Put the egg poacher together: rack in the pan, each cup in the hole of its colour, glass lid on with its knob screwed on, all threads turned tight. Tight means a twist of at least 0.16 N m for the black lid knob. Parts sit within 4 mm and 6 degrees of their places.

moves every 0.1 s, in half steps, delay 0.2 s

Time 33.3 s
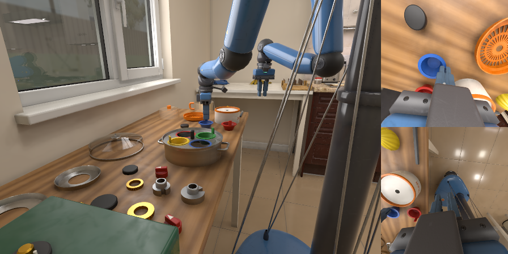C517 R592547519500600500600500495016e625506449 L519570504500600500516500599003e537498427

L500418497
L499412484500506500500
L497420463500518500500
L494448431500548500500
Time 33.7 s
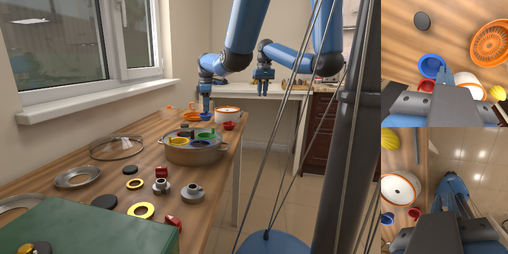C517 R592547519500600500600500495016e625506449 L519556504500600500517500599003e537499425

L491478401497576500500
L489494383497588500500
L490500376498590499500
L491504374500592500500
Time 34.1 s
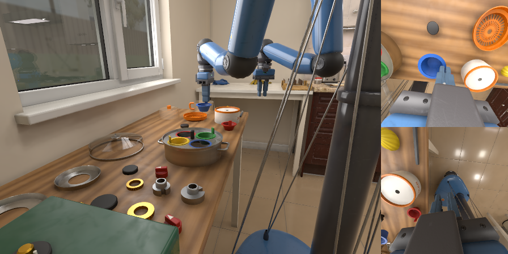C517 R592547519500600500600500495016e625506449 L518546488500600501555500584003e539505409

L490506376499592502500
L490506376499590502500
L488504377497590500500
L490504378497590500500
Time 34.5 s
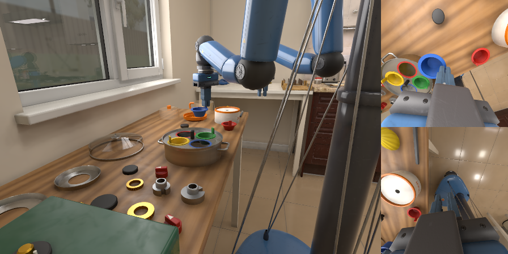C517 R592547519500600500600500495016e625506449 L515547461500600501595499530003e546509386

L490504381499586502500
L490504386499582502500
L490504388499580502500
L491504394499578502500
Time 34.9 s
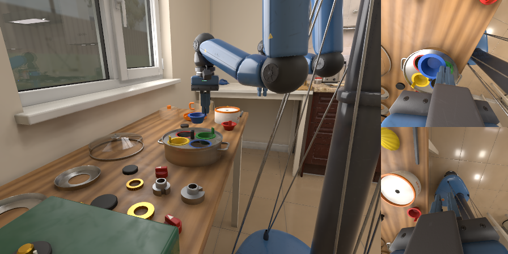C517 R592547519500600500600500495016e625506449 L513547435501600501594500466003e558506368

L491504401499574502500
L493502415499564502500
L495502436499546502500
L497502460499530502500
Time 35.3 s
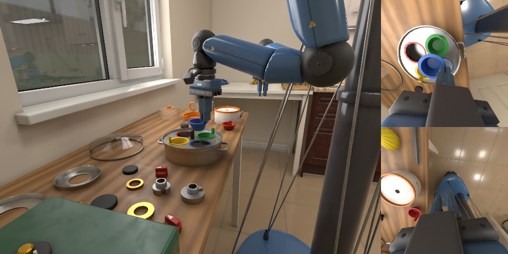C517 R592547519500600500600500495016e625506449 L511548413501600501562500421003e575502365

L499502482
hold
hold
L498518499
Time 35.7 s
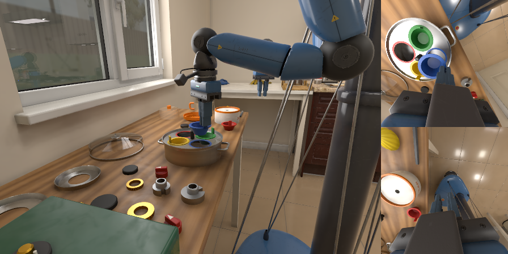C517 R592547519500600500600500495016e625506449 L511548406500600501546501411003e579500366

L498536499
L501554498
L501564498
L501554498
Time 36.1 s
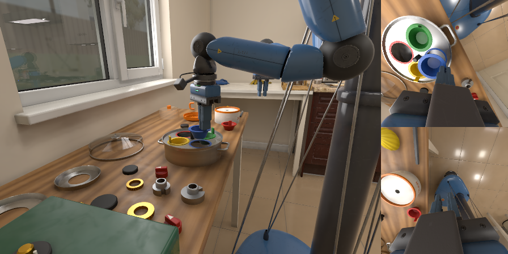C517 R592547519500600500600500495016e625506449 L510553405500600500546500411003e580500366

L500534500
L500516500
hold
hold
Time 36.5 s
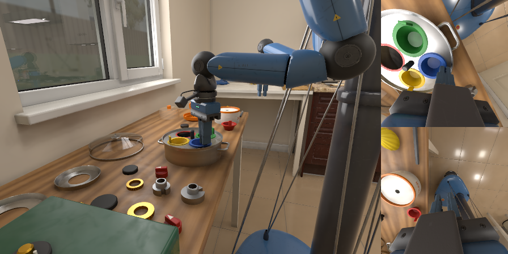C517 R592547519500600500600500495016e625506449 L511563405500600500546500411003e580500366

L500502500500500500514
hold
hold
hold
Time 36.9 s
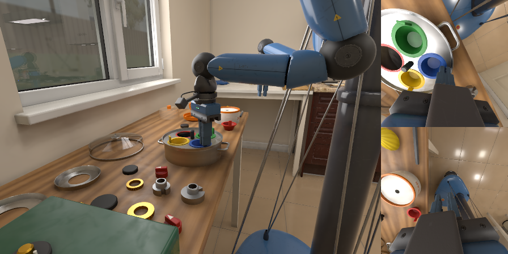C517 R592547519500600500600500495016e625506449 L511563405500600501546500411004e580500366

R500498500
hold
L500490500
L500476500
L502460507500502500500
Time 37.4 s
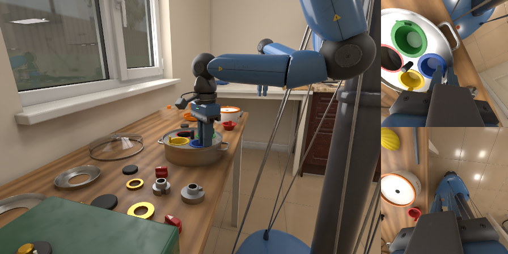C517 R592547519500600500600500495016e625506449 L511564405500600500546500411017e580500366

L509446519498504499500
L520454544500508500500
L533478574500514500500
L543498594500518500500
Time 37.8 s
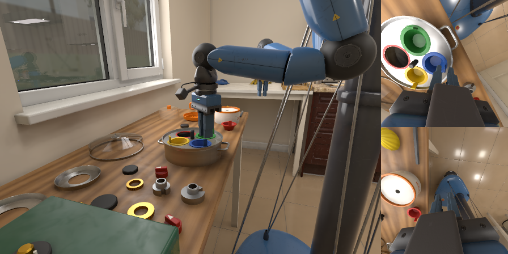C517 R592547519500600500600500495016e625506449 L512554408500600500544500410017e577501362

L546506606501518498500
L547506612501520498500
L549506613501520498500
L551506612501520498500
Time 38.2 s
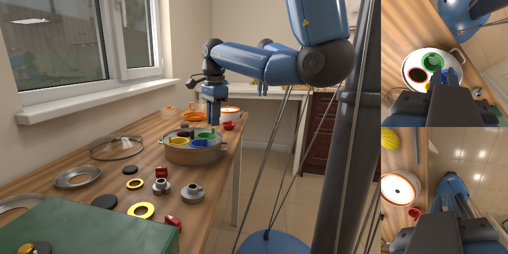C517 R592546519500600500600500495016e625506449 L521553429500600500532500405017e558505361

L553506614501520498500
L551506612500520500500
L549504613500522500500
L548506610501522498500
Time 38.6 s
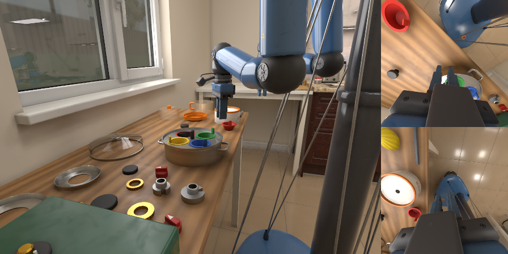C517 R592547519500600500600500495016e625506449 L532555453500600500517500401017e547509379

L547512604501520498500
L538518587501516498500
L523524554501510498500
L509524524
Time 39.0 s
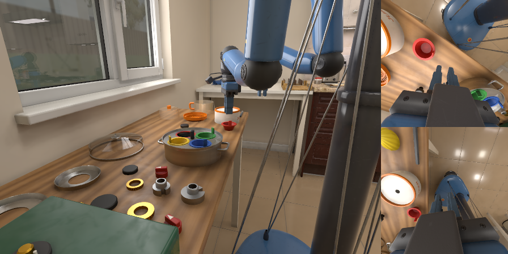C517 R592547519500600500600500495016e625506449 L543557476500600499502499400017e546508399

L502514507
hold
hold
hold
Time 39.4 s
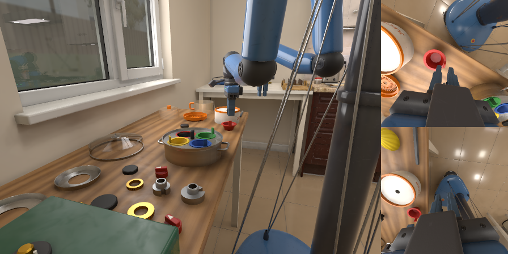C517 R592547519500600500600500495016e625506449 L545561481500600500499500400017e546507402

hold
L500510500
L500522500
L500534500
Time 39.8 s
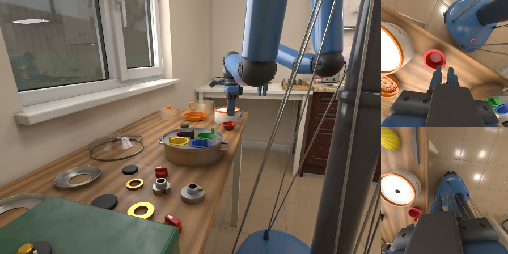C517 R592547519500600500600500495016e625506449 L545561481500600500499500400017e546507401

L500540500
L500536500
L500526500500500500483
L500512500
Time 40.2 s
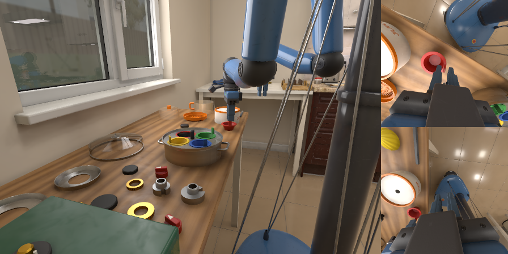C517 R592547519500600500600500495016e625506449 L545569481500600500499500400017e546507402

hold
hold
hold
hold
